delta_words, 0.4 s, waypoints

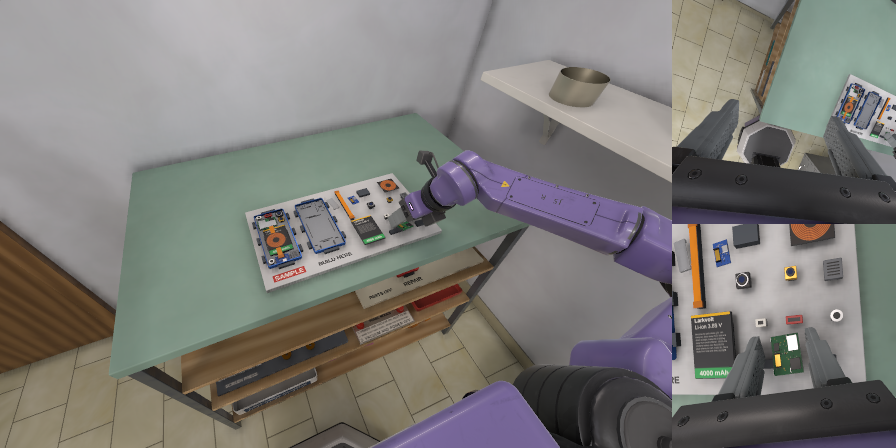R 161 495 467, -30 88 38, 88 10 46, 46. L -485 145 217, 6 94 32, 82 -23 52, 94. Base. Head -22 48. Camera 529, 0 74 67, 100 0 0

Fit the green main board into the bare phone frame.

R right 0 tipaway 0 close 16 L right 0
